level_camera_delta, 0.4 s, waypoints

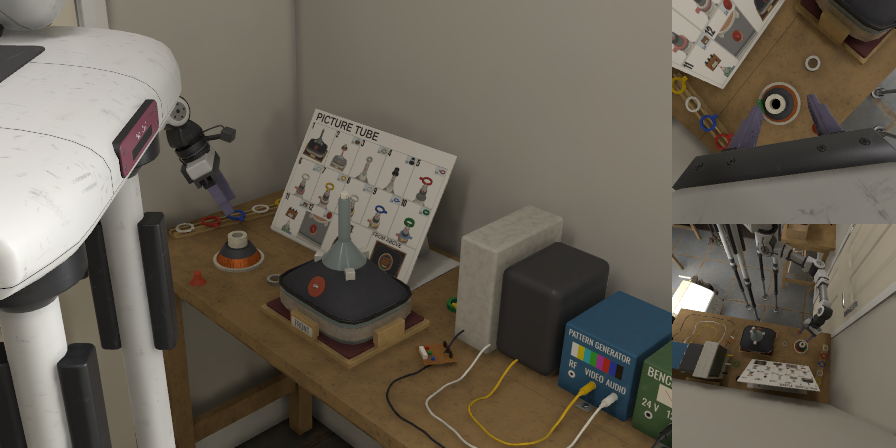R -227 720 1565, 47 88 3, 7 -1 -100, 62. Base. Camera 1635, 0 44 90, 100 0 0

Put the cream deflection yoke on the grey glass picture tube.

R513538505500545494500 B500500500
